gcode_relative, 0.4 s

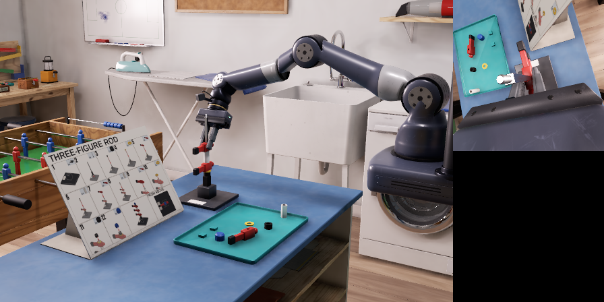R 721 122 935, -1 55 -84, 100 2 0, 18. Base. Camera -308 1640 1407, 51 -82 -26, -85 -53 0

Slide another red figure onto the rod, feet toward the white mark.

G91 G1 X-0.3 Y0.6 Z-0.4 A0.0 B0.0 C0.5 S28.7
